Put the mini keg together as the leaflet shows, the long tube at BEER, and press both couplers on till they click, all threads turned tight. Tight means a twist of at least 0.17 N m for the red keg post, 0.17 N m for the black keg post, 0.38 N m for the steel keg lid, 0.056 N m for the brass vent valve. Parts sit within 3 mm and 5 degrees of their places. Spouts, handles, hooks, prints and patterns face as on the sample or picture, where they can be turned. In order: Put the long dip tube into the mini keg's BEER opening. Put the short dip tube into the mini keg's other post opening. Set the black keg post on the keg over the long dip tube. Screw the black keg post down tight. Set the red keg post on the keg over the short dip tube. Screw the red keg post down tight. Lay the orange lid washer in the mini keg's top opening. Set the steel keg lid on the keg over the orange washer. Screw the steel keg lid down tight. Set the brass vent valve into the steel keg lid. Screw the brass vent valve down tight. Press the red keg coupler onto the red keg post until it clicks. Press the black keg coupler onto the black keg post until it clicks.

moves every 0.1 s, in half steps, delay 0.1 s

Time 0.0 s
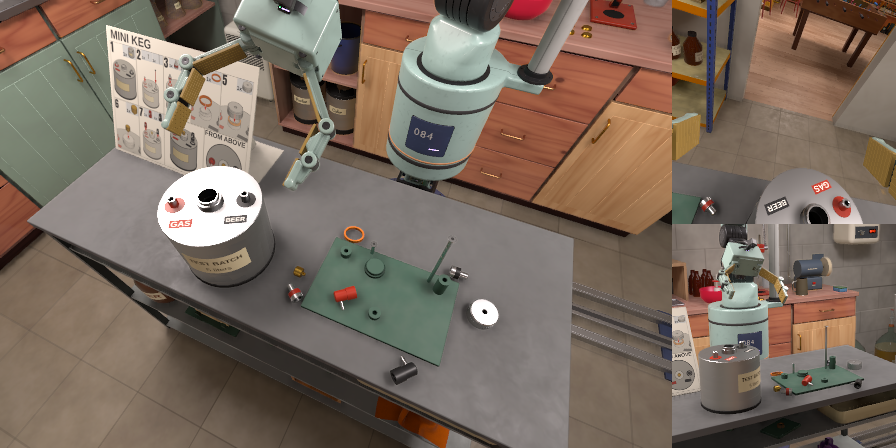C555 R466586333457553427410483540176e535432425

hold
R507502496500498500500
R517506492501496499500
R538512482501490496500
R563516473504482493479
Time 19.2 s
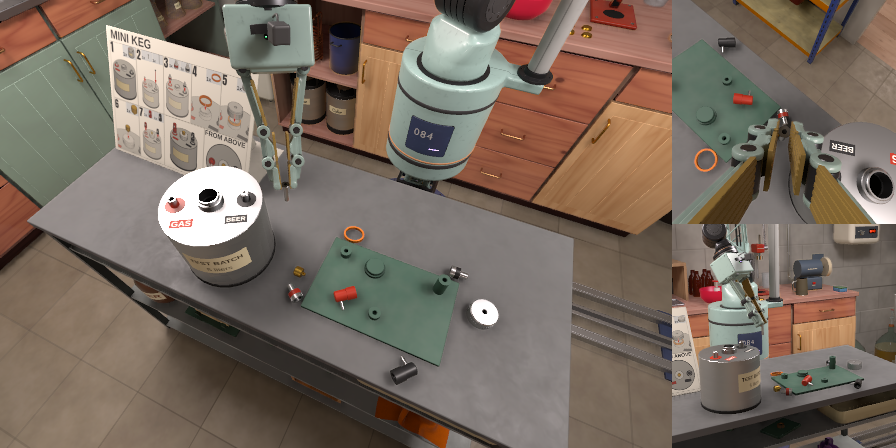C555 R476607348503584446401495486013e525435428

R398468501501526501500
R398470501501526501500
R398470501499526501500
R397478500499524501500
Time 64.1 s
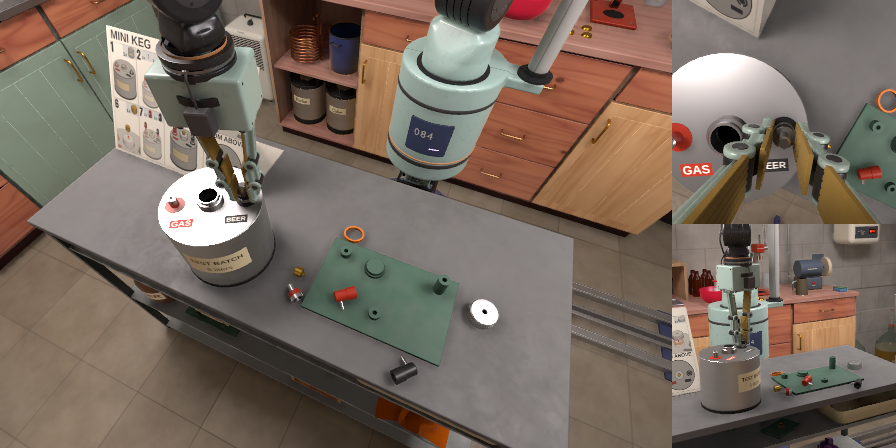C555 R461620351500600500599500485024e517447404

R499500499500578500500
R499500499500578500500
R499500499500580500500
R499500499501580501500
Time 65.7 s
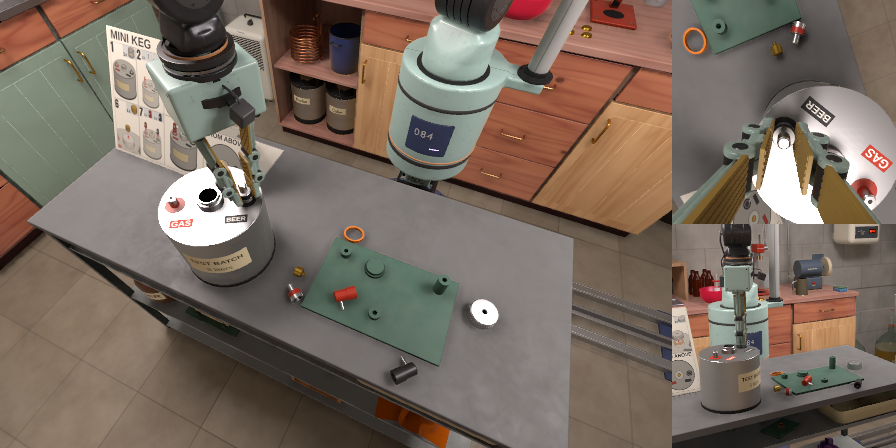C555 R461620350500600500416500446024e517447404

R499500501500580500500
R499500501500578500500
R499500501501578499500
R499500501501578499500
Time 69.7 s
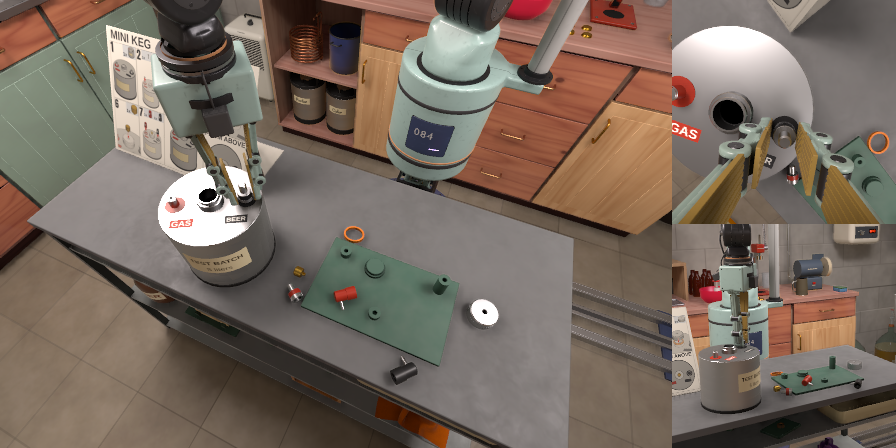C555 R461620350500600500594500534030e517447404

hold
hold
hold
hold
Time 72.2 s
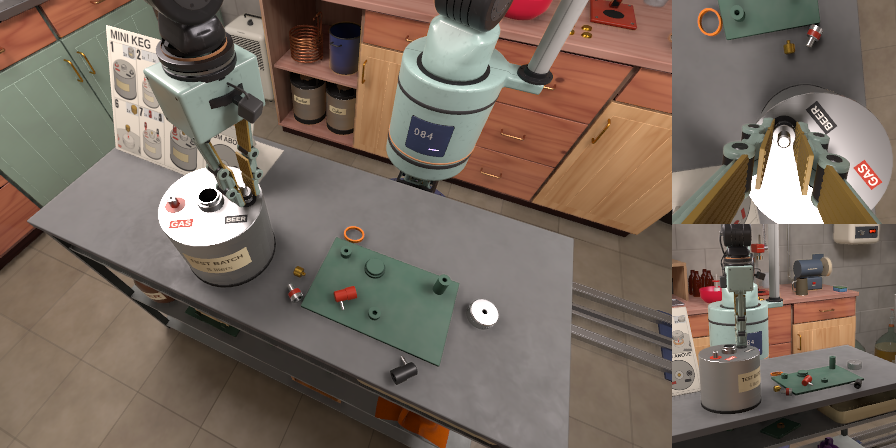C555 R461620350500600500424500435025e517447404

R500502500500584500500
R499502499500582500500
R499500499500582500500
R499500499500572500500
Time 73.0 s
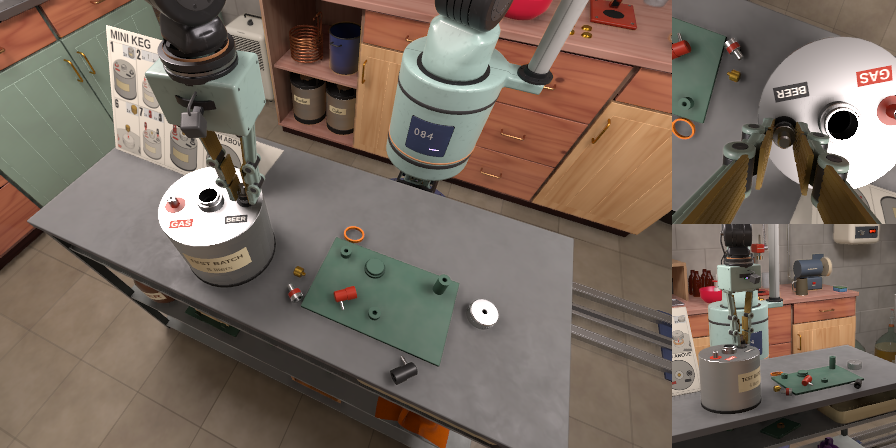C555 R461621350500600501403500525024e517447404

R499500501499536501500
R499500499501536501500
R499500499500534500500
R497500500500526500500
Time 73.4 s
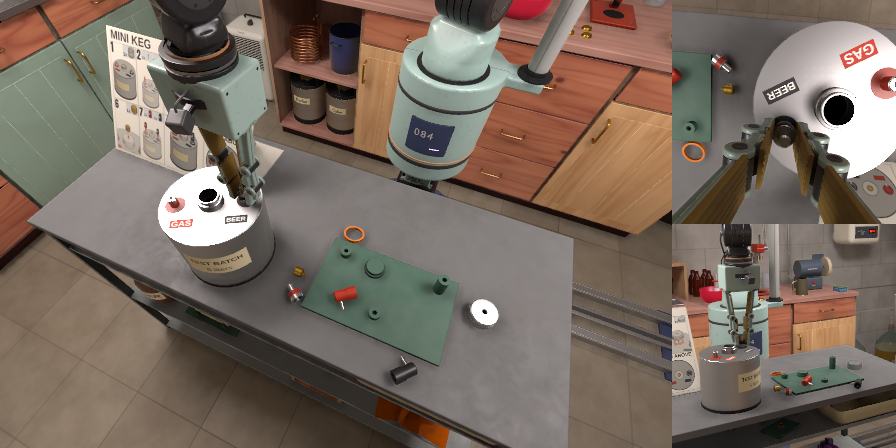C555 R461621350500600500412500548025e517447404

hold
hold
R500500500500500500500
hold
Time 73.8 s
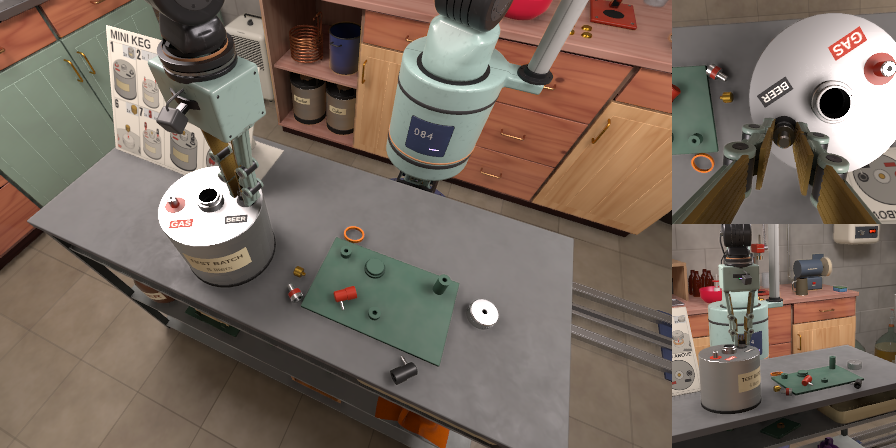C555 R461621350500600500418500558024e517447404

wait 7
R500500500500500500513
hold
hold
hold
hold
hold
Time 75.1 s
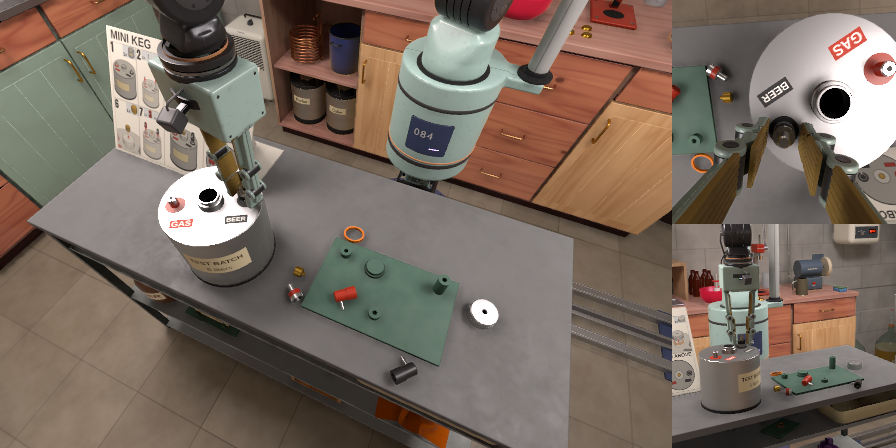C555 R461621350500600500418500558037e517447404

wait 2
R500500500500466500494
R499500501500432500500
R499500501500420500500
R500500500500420500500
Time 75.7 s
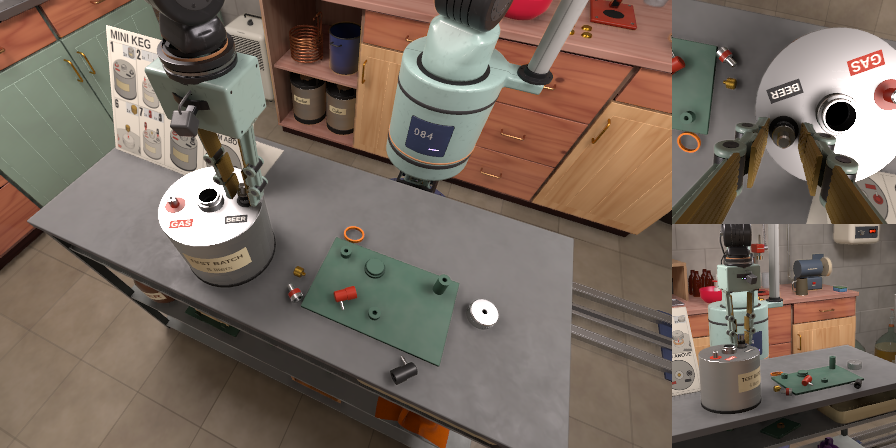C555 R461621350500600500402500520031e517447404

R500500500500422500500
R500500500500448500500
R500500500500480500500
hold
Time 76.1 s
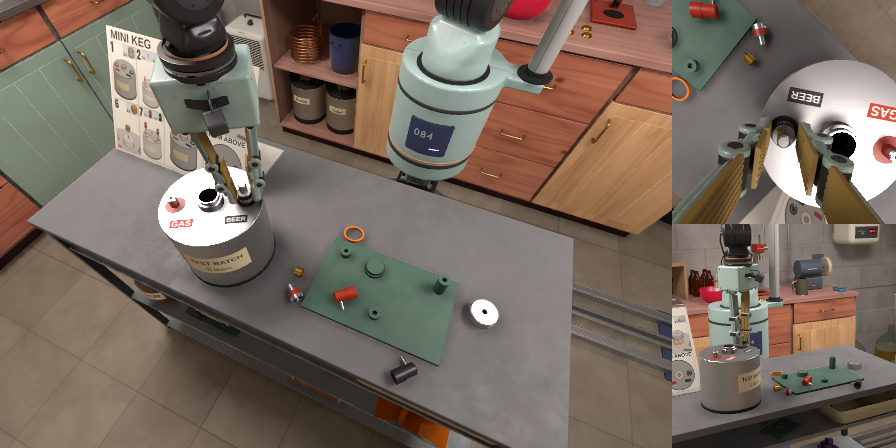C555 R461621350500600500402500481031e517447404

hold
R500500500500500500469
hold
hold
hold
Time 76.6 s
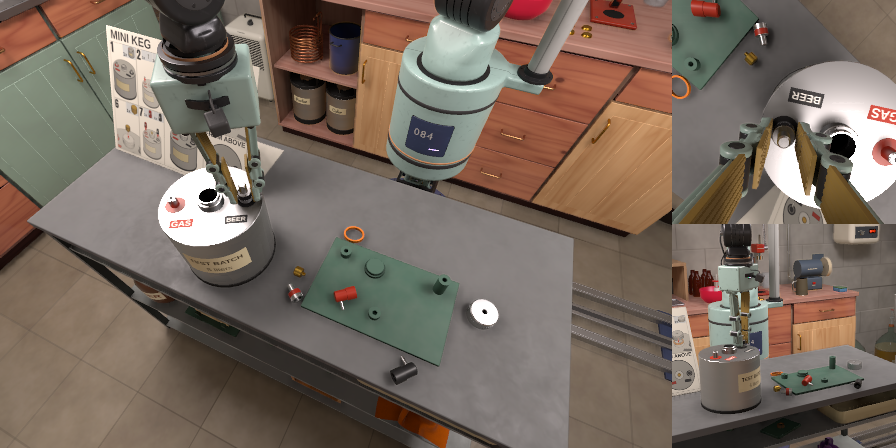C555 R461621350500600500402500481025e517447404

hold
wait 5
R499500499500506500500
R499500499500518500500
R500500500500500500500
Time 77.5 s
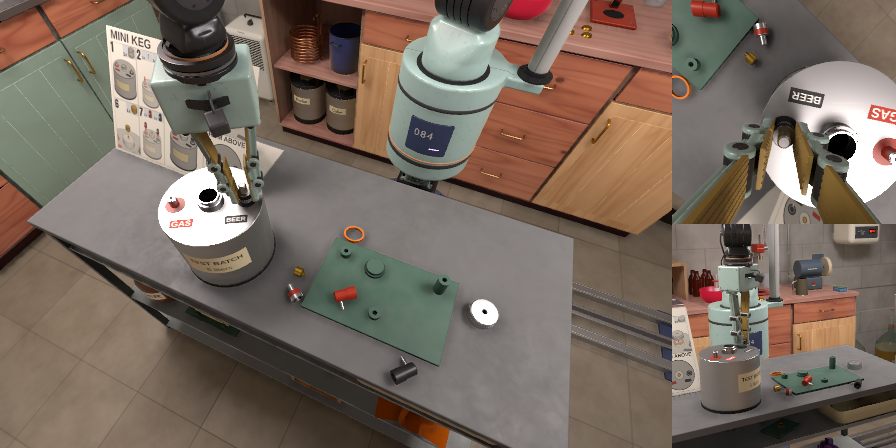C555 R461621350500600500402500482024e517447404

hold
hold
hold
hold
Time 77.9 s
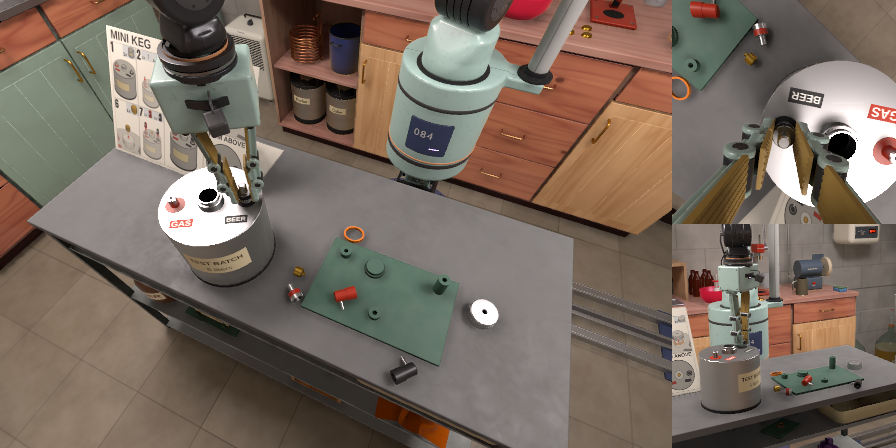C555 R461621350500600500402500482024e517447404

R500500500500500500514
hold
hold
hold
hold
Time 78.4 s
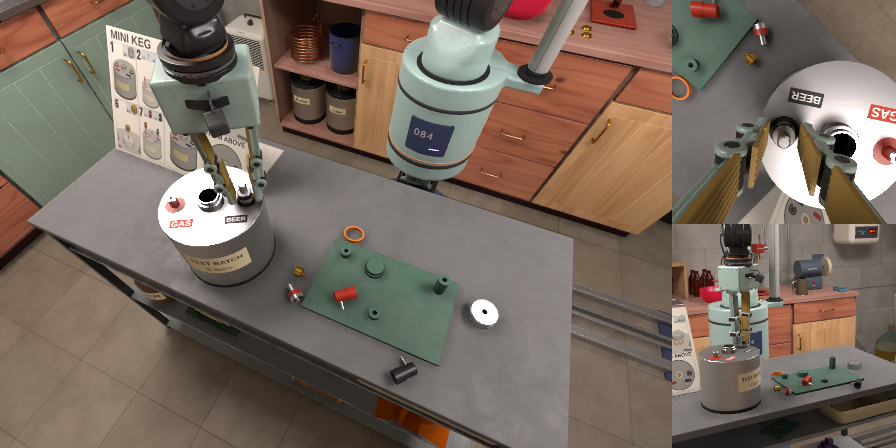C555 R461621350500600500402500482038e517447404

hold
hold
R500500500500496500500
hold
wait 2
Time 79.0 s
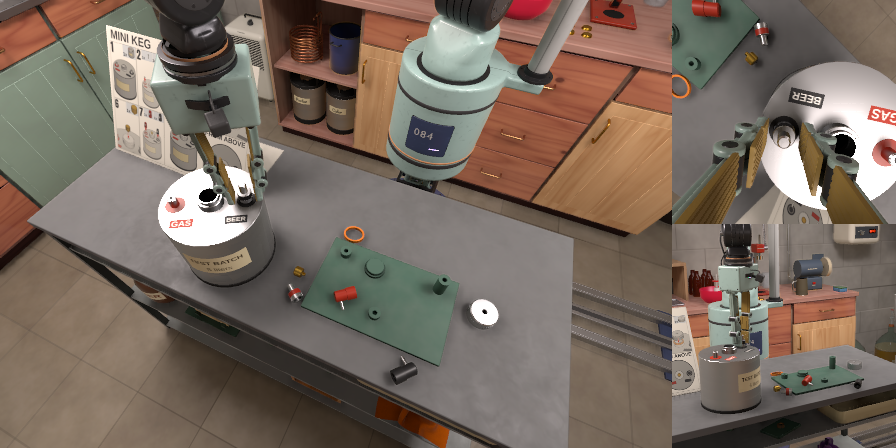C555 R461621350500600500402500480038e517447404

hold
hold
R500500500500500500462
hold
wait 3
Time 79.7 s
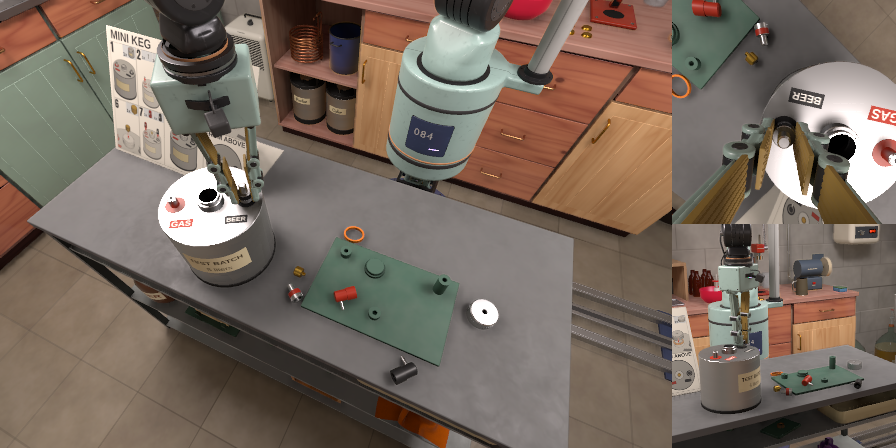C555 R461621350500600500402500480024e517447404

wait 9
R500500500500502500500
R500500500500510500500
R500500500500518500500
R500500500500498500500
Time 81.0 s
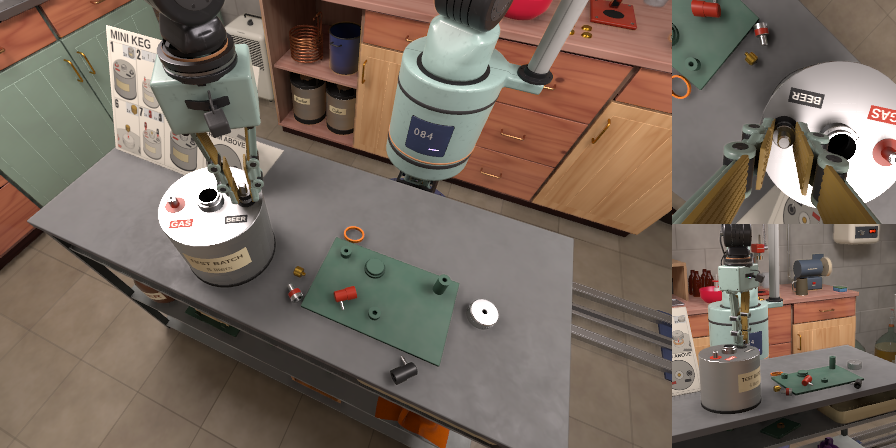C555 R461621350500600500402500482024e517447404

hold
hold
hold
R500500500500498500500
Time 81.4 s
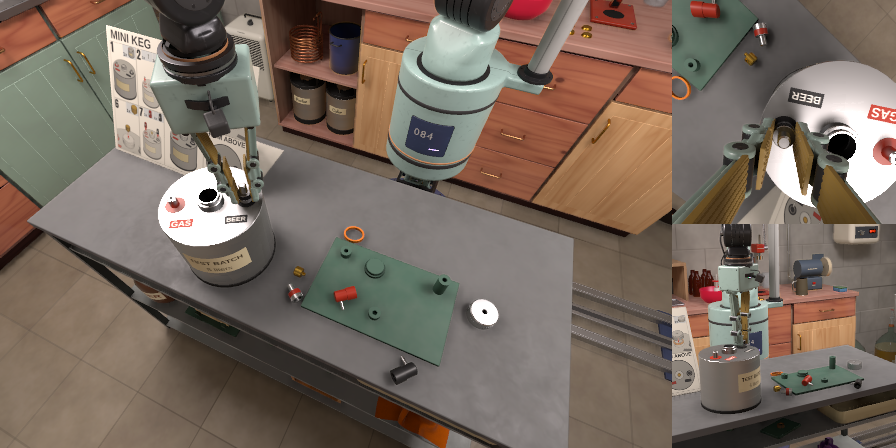C555 R461621350500600500402500482024e517447404

R500500500500498500514
hold
hold
hold
hold
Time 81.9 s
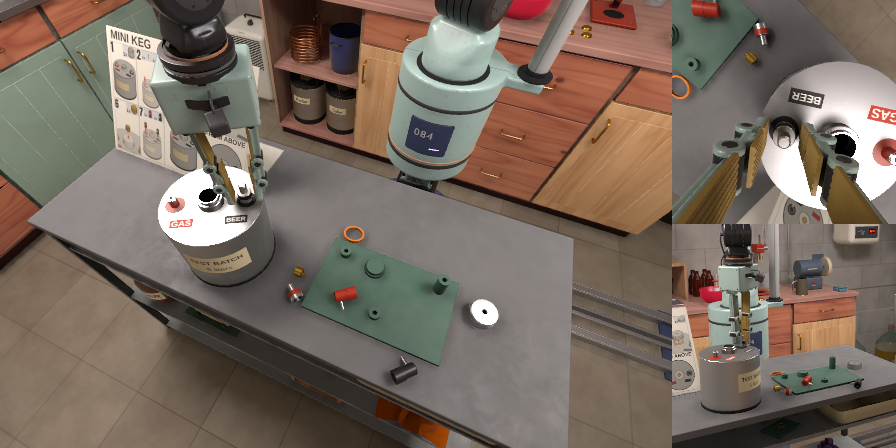C555 R461621350500600500402500481038e517447404

hold
R500500500500500500462
R499500501500502500500
R499500501500508500500
R500500500500514500500
R500500500500510500500
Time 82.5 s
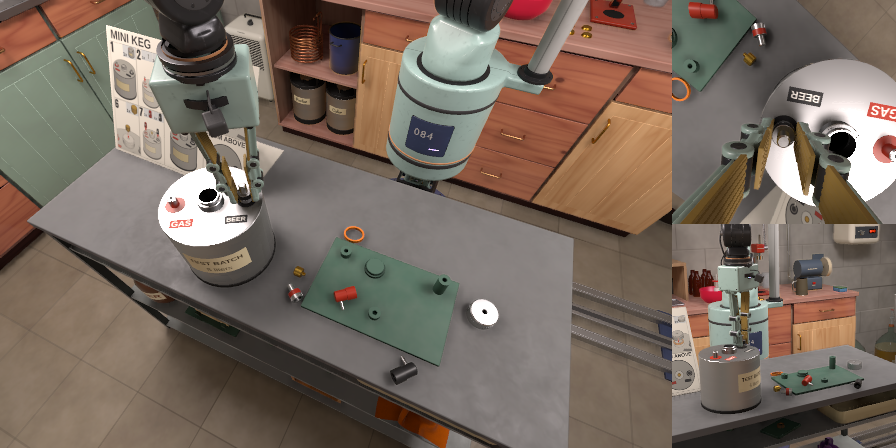C555 R461621350500600500401500486025e517447404

hold
hold
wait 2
R499500499500512500500
R499500499500522500500
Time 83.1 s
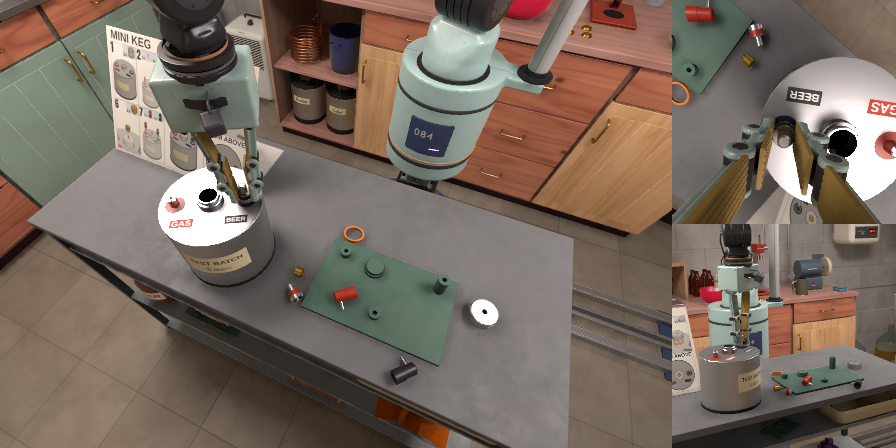C555 R461621350500600500400500490024e517447404

R499500499500518500500
hold
hold
R499500499499518501500
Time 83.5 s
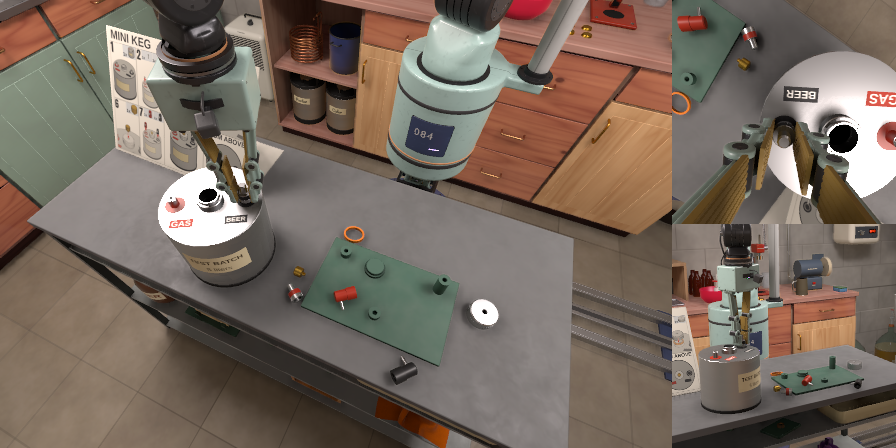C555 R461621350500600500400500497024e517447404

R499500499499528501500
R500500500500522500500
hold
hold
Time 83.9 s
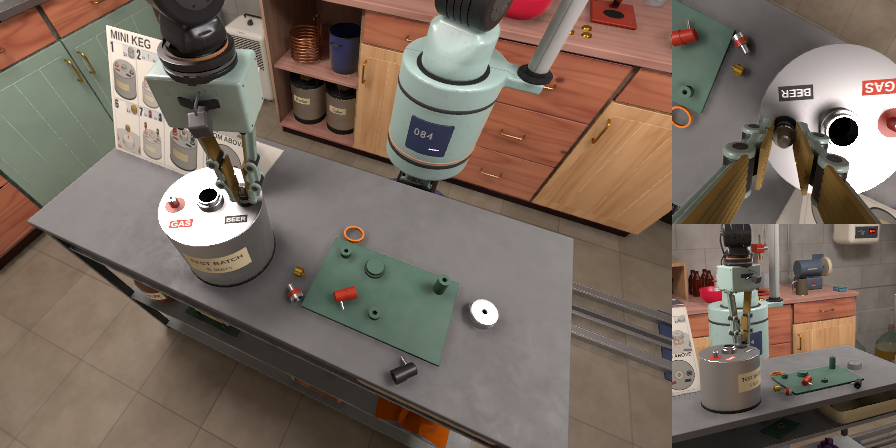C555 R461621350500600500401500510024e517447404

R499500501500516500500
R499500501500528500500
R499500499500522500500
hold
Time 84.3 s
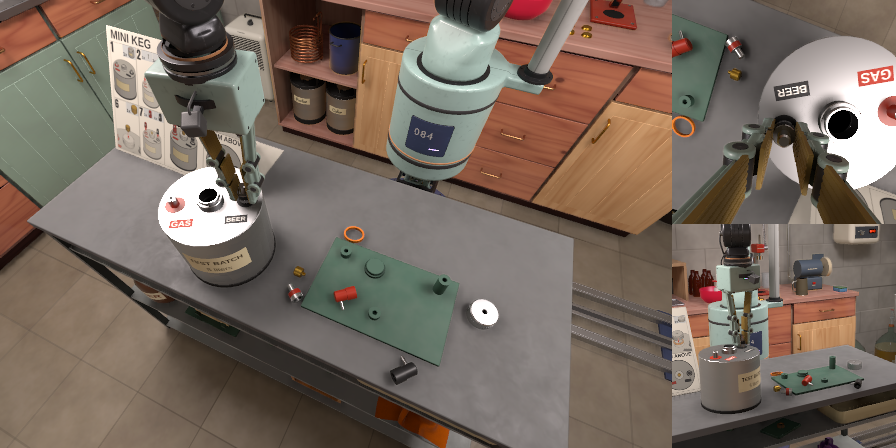C555 R461621351500600500403500522024e517447404

hold
hold
R500500500500500500500
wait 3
R500500500500500500513
hold
hold
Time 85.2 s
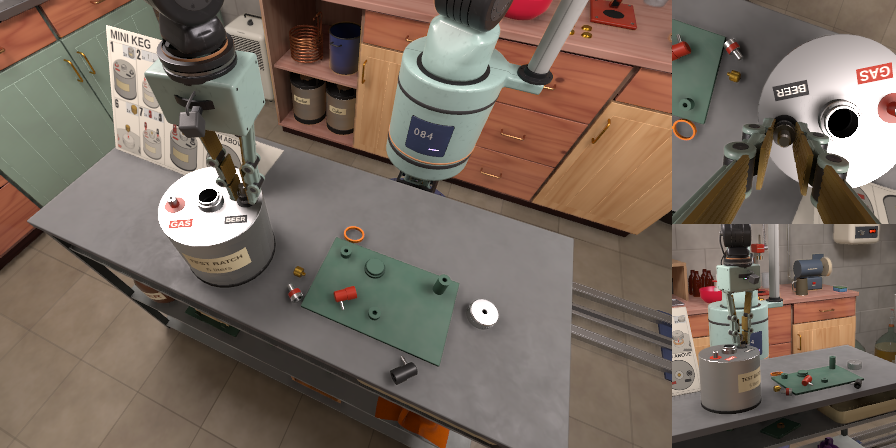C555 R461621350500600500403500523027e517447404

hold
hold
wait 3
R500488500500502500500
R499470499499502501500
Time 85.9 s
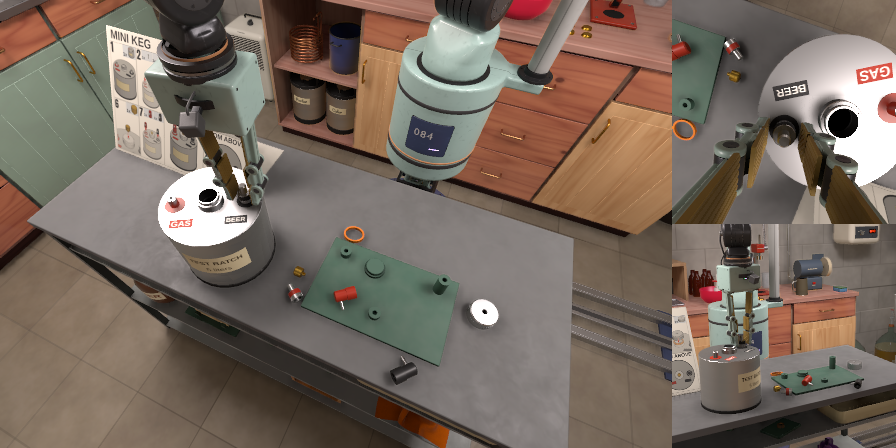C555 R461621350500600500403500523037e517447404

R501444496494496506500
R506430489490490507500
R523440469490480507500
R538468447491472506500
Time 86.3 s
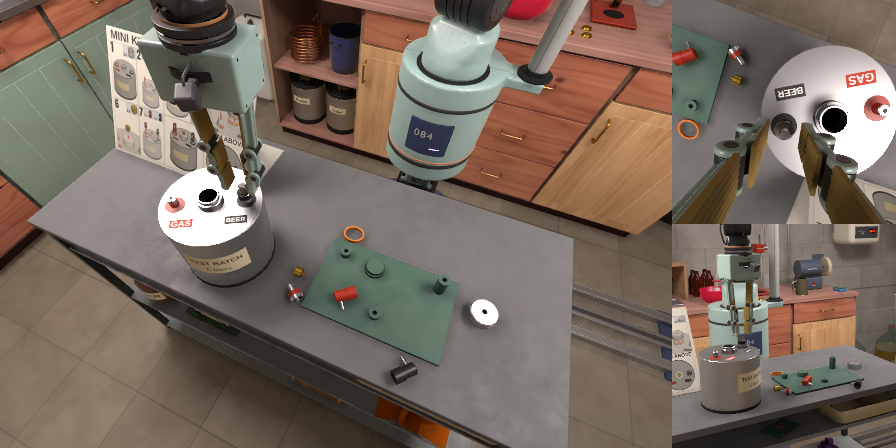C555 R462608349496600495402497519037e526440411

R546502433493468504500
R545522434494466500500
R543538438496464499500
R539550443496464499500
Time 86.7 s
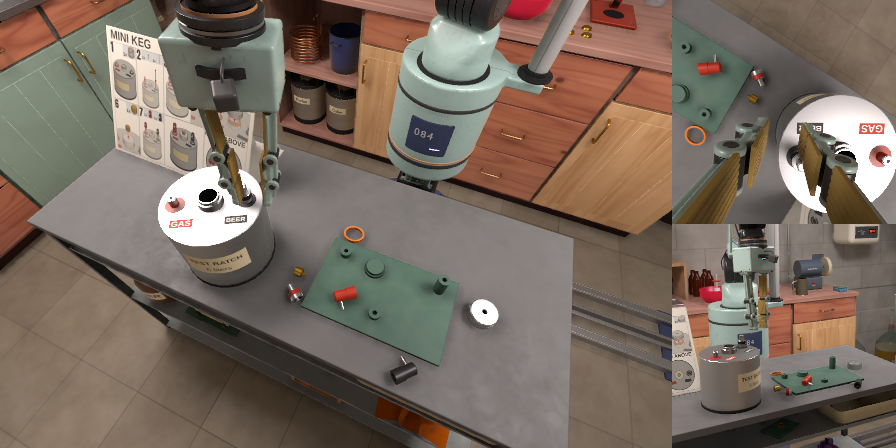C555 R471608337495599490400495498037e530440407

R535562450494464497500
R532574455494464497500
R526586464497466497500
R520592472499468496500
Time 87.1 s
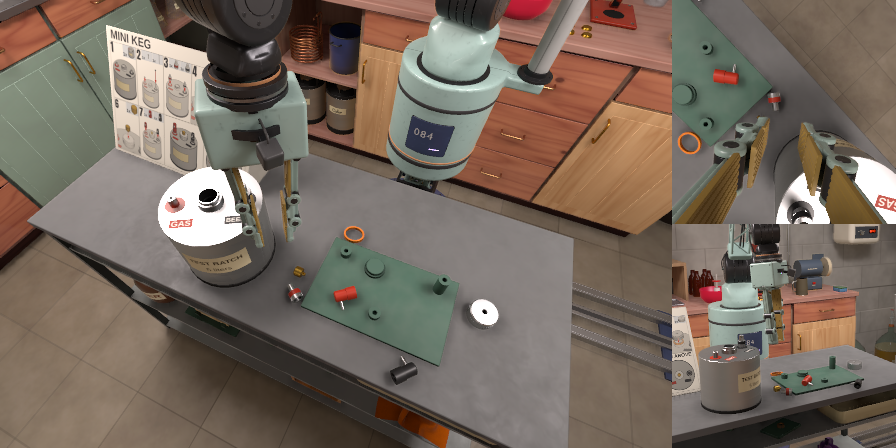C555 R479623325500599488405496468037e525450392

R513594479499474496500
R509588489500480497500
R506572497500486497500
R501556499500492497500
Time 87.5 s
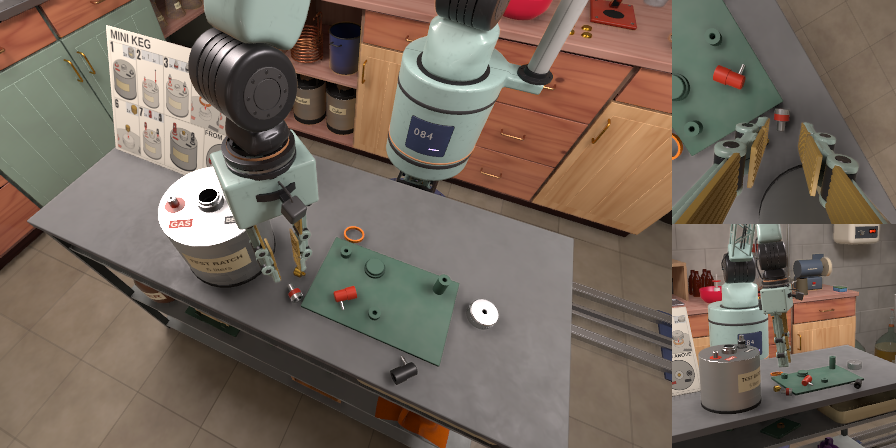C555 R482642321504599490413499451037e517461381

R500536500
R500522500500498500500
R500510500500500500500
hold
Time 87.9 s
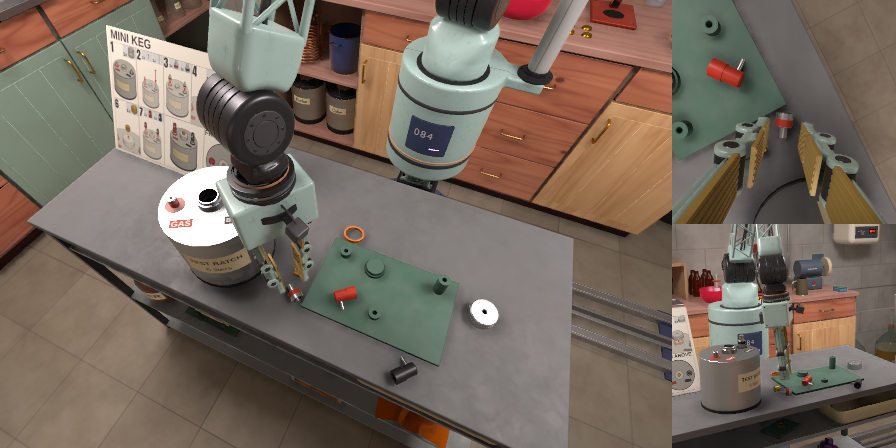C555 R482649321506599491414500448037e515465378

hold
hold
R500508500
R500518500
R501534499
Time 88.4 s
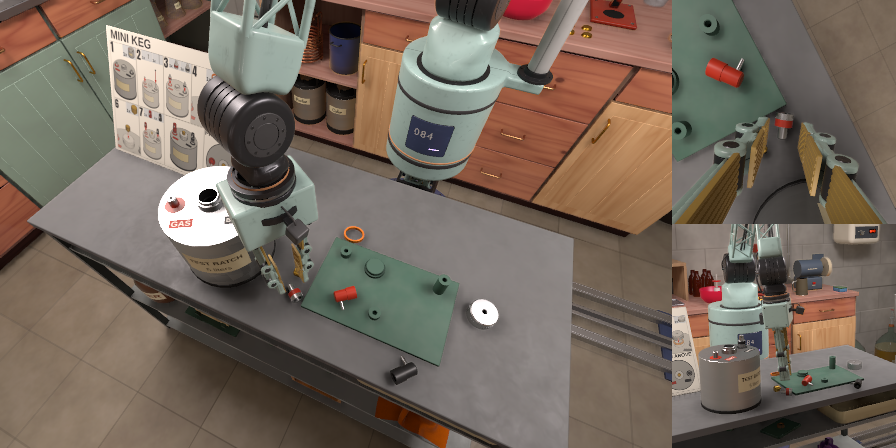C555 R482651321506599490414500449037e514466377

R501544499
R501546499
R501538499
R501526499500500500500
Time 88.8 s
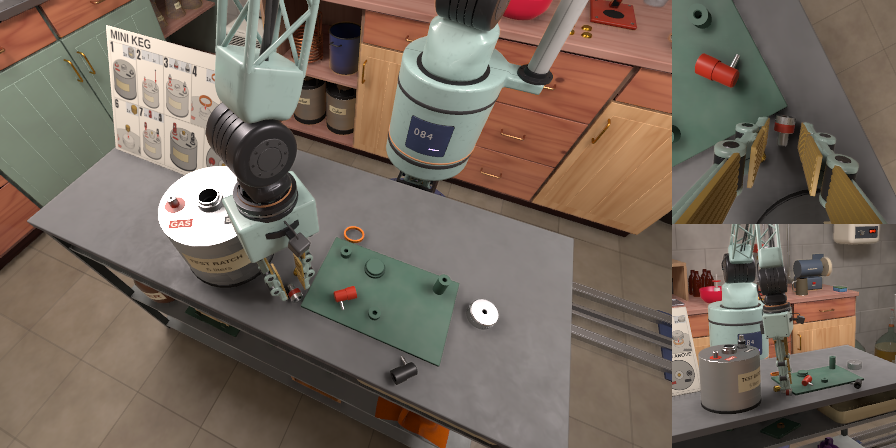C555 R482660320506599491414500449037e511472372

R500516500
R500510500
hold
hold
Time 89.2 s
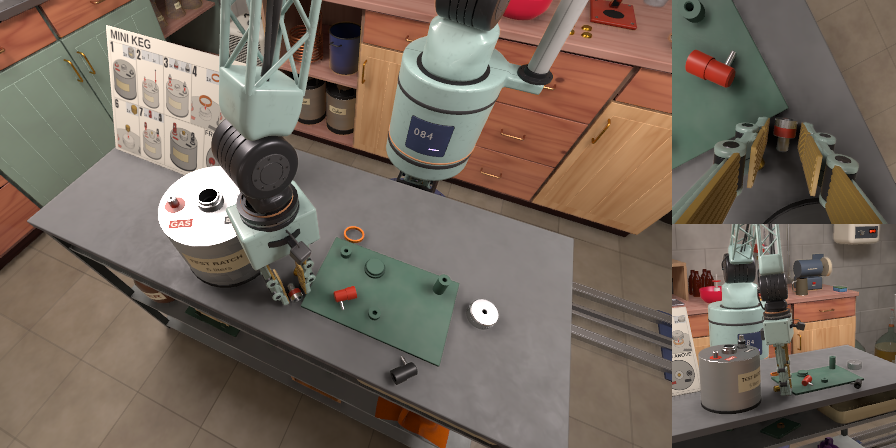C555 R482663320506599491414500449037e510474370

R500500500
hold
hold
R500500500500500500478
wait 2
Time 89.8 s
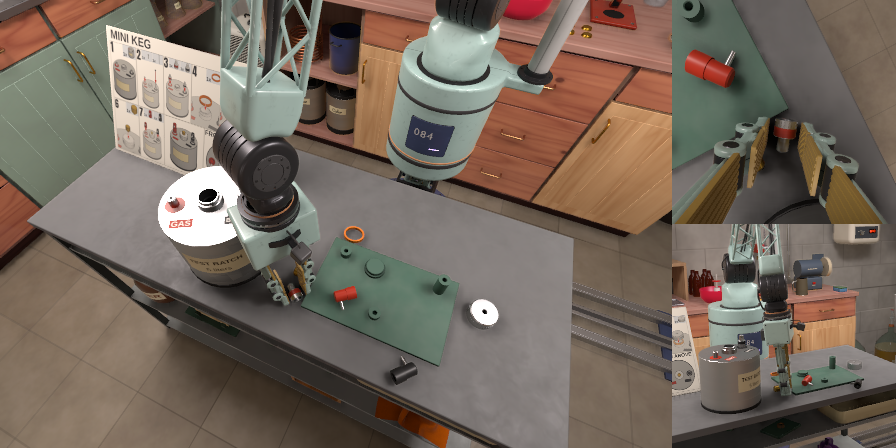C555 R482663320506599491414500449032e510474370

hold
hold
hold
R500498500
R500486500
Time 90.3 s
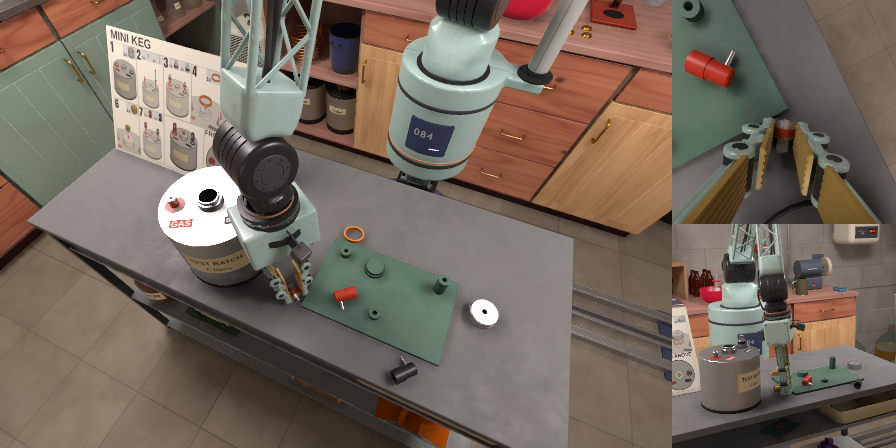C555 R482663320506599491414500449024e510474370

R500472500499498501500
R500456500497488500500
R500446500496476499500
R500442500496470496500
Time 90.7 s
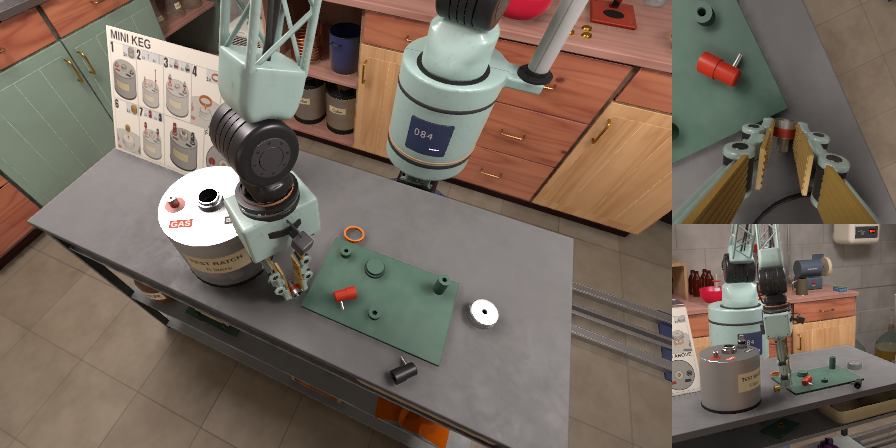C555 R482655320506599489419499441024e513468375

R500446500496466496500
R499452499494464494500
R500456500494464494500
R499458501493464493500
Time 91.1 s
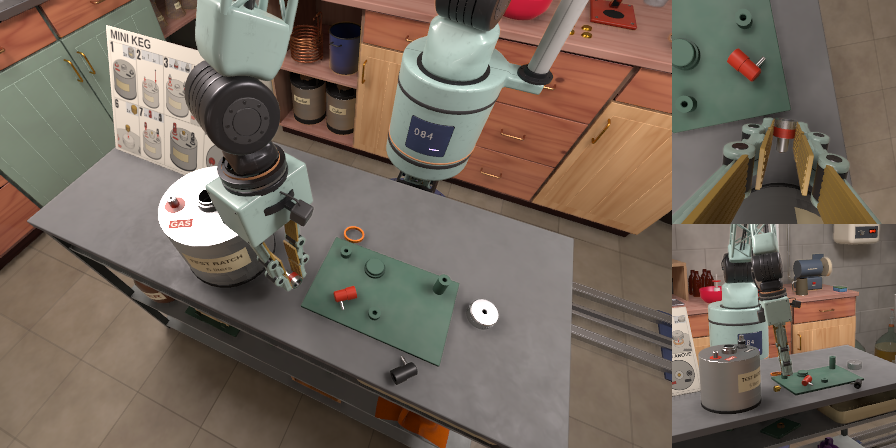C555 R482643320512598487438498422024e514462382

R497460503493464493500
R496462501492464494500
R496464501490466493500
R493464504489466494500
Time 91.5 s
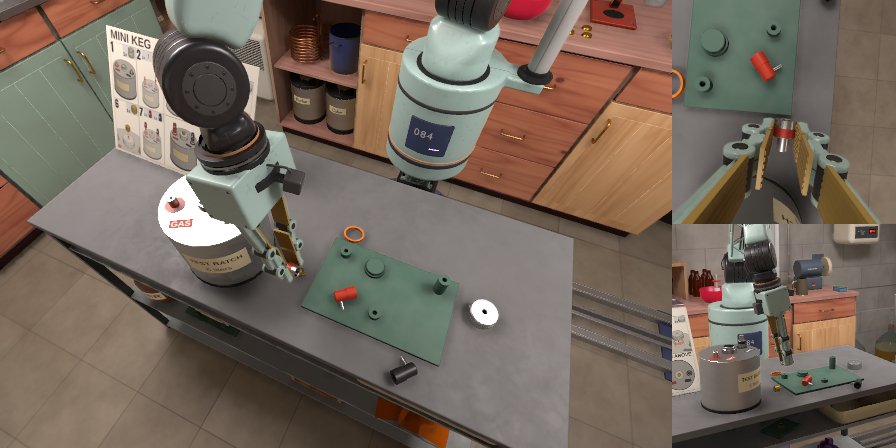C555 R482635321519597486461494408024e513459387

R490468504489466494500
R491470506487466493500
R489470505487466493500
R487470507486466494500
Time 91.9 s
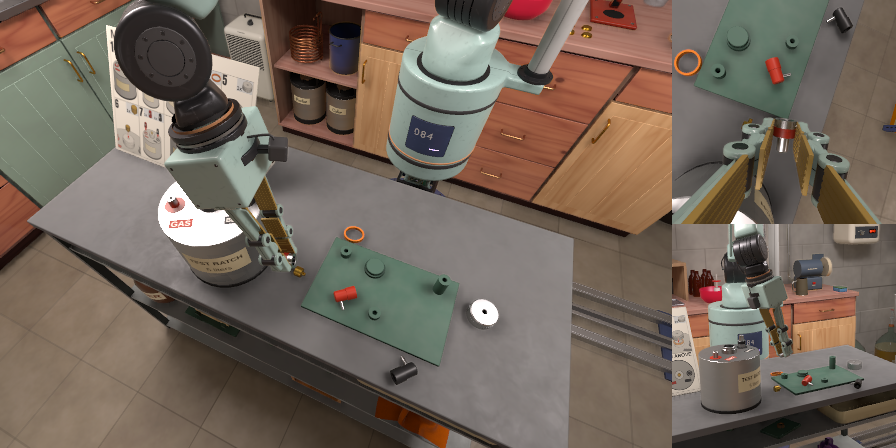C555 R480629322526595483483488402024e511458390

R489472505485466493500
R484474507483468494500
R483476508483468494500
R484478510482468493500
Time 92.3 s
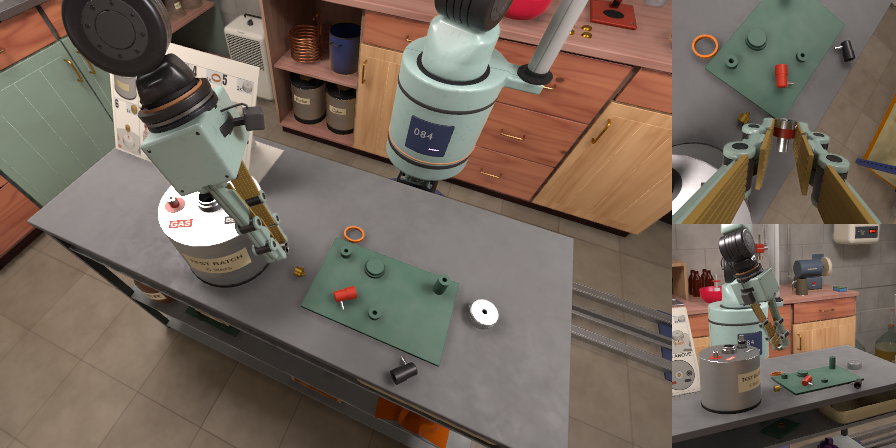C555 R476622323536591480510475404024e506458395

R483480508480470494500
R481480510479470495500
R479480510479470495500
R477484511479472495500
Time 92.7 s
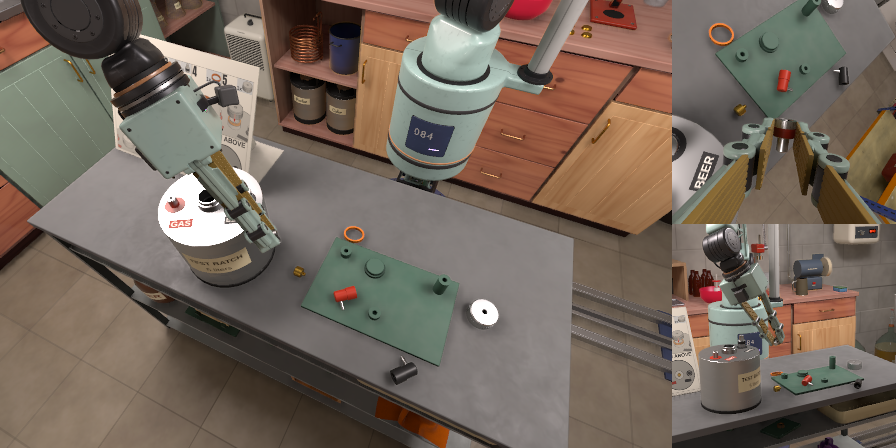C555 R473618325543587476529462412024e501460398

R477486511477472494500
R477486511476472495500
R477488511475474497500
R477490511473476495500
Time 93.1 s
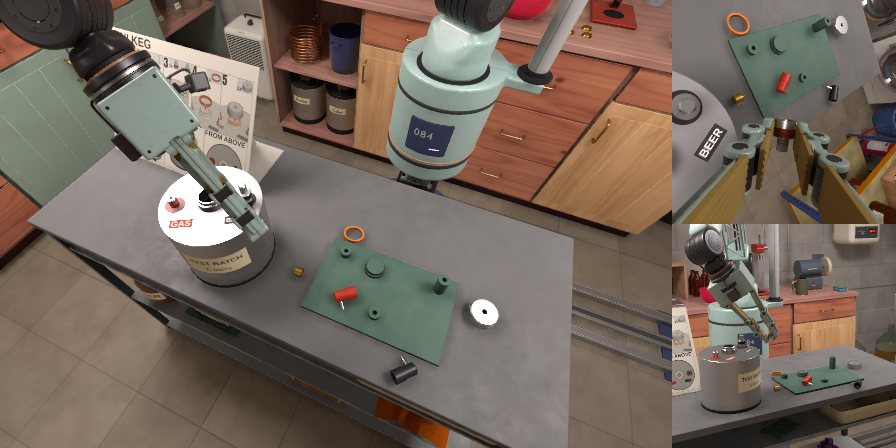C555 R468614328551581472545447428024e494463401

R476490512472476497500
R477492511472476497500
R479494512472476497500
R476494512470476498500
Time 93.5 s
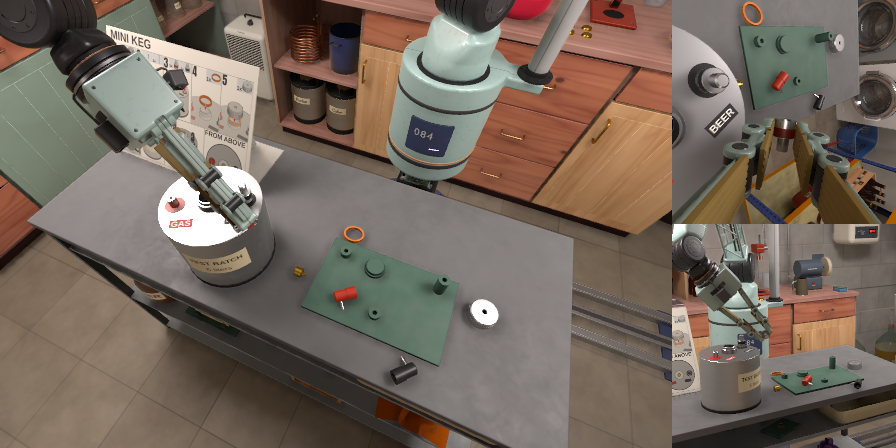C555 R462612330559573465556432454024e484469405

R476496512470478498500
R476496512470480498500
R476498512469480500500
R476500512467482501500
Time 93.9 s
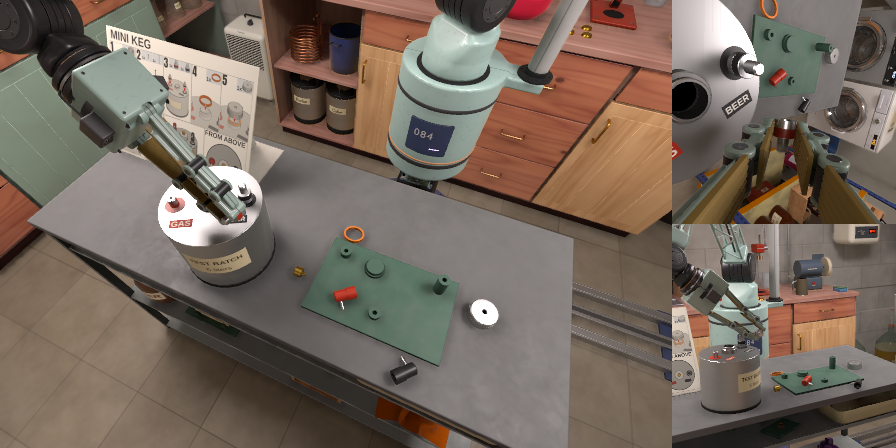C555 R458611333565565461562425477024e478473407

R476498512467482501500
R476498512467482501500
R474500511467484501500
R476500512466484502500
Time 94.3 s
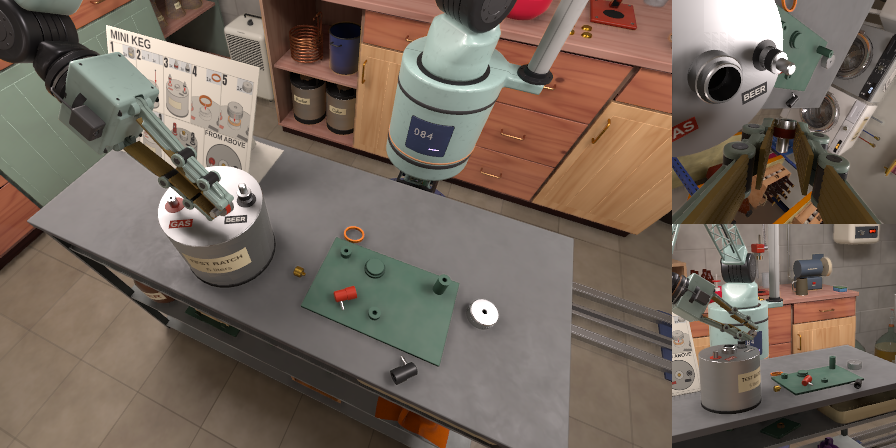C555 R451611336571555455564424508024e468482411

R476500512466486502500
R474500514467488504500
R476502512466488505500
R474500514465488504500
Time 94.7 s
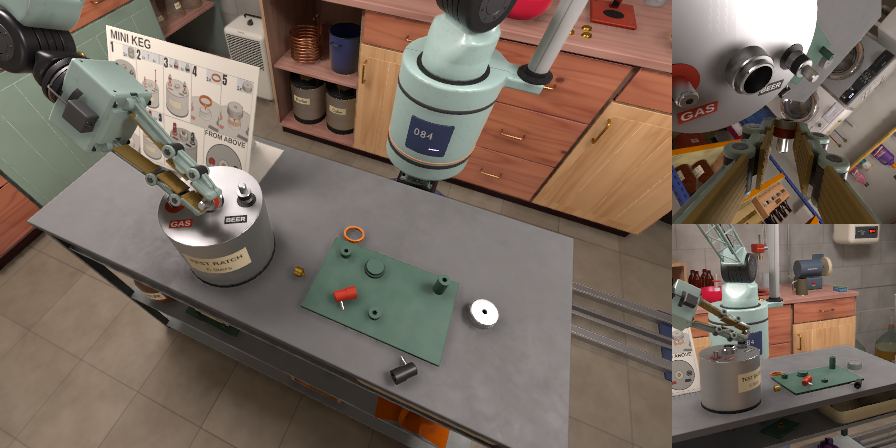C555 R446611339574545450565432534024e460489414

R474500514465490504500
R473502512463490505500
R473502512465492507500
R471502514465492507500
